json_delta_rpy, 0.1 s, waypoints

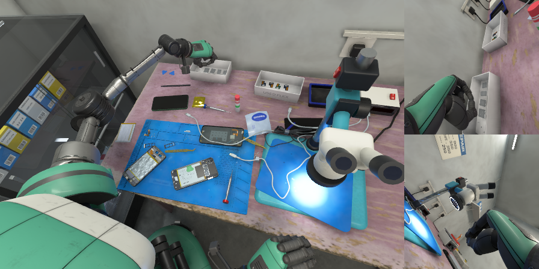R 508 -100 113, 91 -18 -37, 41 27 87, 0, tips 13 40 123, 21 48 125, 4 50 125, -12 51 122, -28 53 109. L 635 608 72, 19 28 -94, -97 19 -14, 0, tips 18 -40 106, 19 -53 108, 7 -44 65, -10 -42 58, -22 -41 53. Camera 362 -77 694, 13 52 -84, 88 -45 -15

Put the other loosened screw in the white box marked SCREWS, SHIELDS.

{"right": {"position": {"x": -0.1, "y": 0.2, "z": -0.3}, "thumb": {"thumb_x": 1.7, "thumb_y": 3.6, "thumb_z": -0.4}, "index": {"index_x": 0.2, "index_y": 2.0, "index_z": 0.0}, "middle": {"middle_x": 0.1, "middle_y": 0.0, "middle_z": -0.4}, "ring": {"ring_x": 0.0, "ring_y": -0.1, "ring_z": 0.0}, "little": {"little_x": 0.1, "little_y": 0.6, "little_z": 0.0}}, "left": {"position": {"x": 3.9, "y": 2.7, "z": -1.3}, "rotation": {"roll": 2.6, "pitch": 3.6, "yaw": -7.7}, "thumb": {"thumb_x": 0.6, "thumb_y": -3.8, "thumb_z": -2.2}, "index": {"index_x": 0.6, "index_y": 3.8, "index_z": -2.1}, "middle": {"middle_x": 0.0, "middle_y": 0.0, "middle_z": 0.4}, "ring": {"ring_x": -0.1, "ring_y": 0.8, "ring_z": 0.6}, "little": {"little_x": 0.2, "little_y": 0.0, "little_z": -0.1}}}
